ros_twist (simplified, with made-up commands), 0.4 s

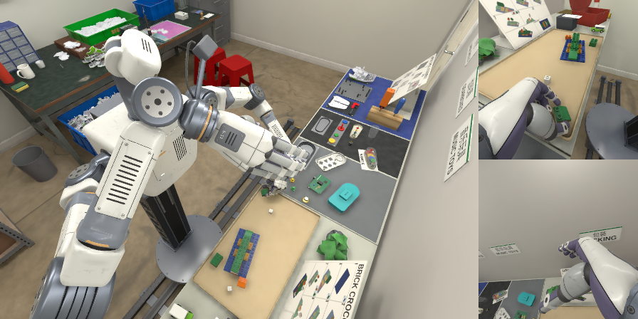R 485 6 724, 21 75 -62, 97 -24 4, 96, tips 15 -12 123, 21 106 124, 4 106 125, -13 107 122, -28 104 102. L 339 314 30, -44 -40 -81, -68 73 0, 20, tips 15 -23 125, 15 -72 125, 6 -43 74, -10 -40 66, -22 -39 60. Base. Camera 610 -297 1052, -37 53 -77, 82 57 0

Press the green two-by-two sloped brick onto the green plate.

right_twist: {linear: {x: 0.000, y: 0.000, z: 0.000}, angular: {x: 0.00, y: 0.00, z: 0.00}}
right_gripper: {position: 0.096}
right_thumb: {thumb_x: 0.000, thumb_y: 0.000, thumb_z: 0.000}
right_index: {index_x: 0.000, index_y: 0.000, index_z: 0.000}
right_middle: {middle_x: 0.000, middle_y: 0.000, middle_z: 0.000}
right_ring: {ring_x: 0.000, ring_y: 0.000, ring_z: 0.000}
right_little: {little_x: 0.000, little_y: 0.000, little_z: 0.000}
left_twist: {linear: {x: -0.001, y: -0.001, z: -0.007}, angular: {x: 0.00, y: 0.00, z: 0.00}}
left_gripper: {position: 0.000}
left_thumb: {thumb_x: 0.003, thumb_y: -0.020, thumb_z: -0.004}
left_index: {index_x: 0.003, index_y: 0.018, index_z: -0.004}
left_middle: {middle_x: 0.000, middle_y: 0.000, middle_z: -0.003}
left_ring: {ring_x: -0.002, ring_y: 0.000, ring_z: -0.003}
left_little: {little_x: 0.001, little_y: 0.000, little_z: -0.004}
cmd_vel: {linear: {x: 0.000, y: 0.000}, angular: {z: 0.000}}
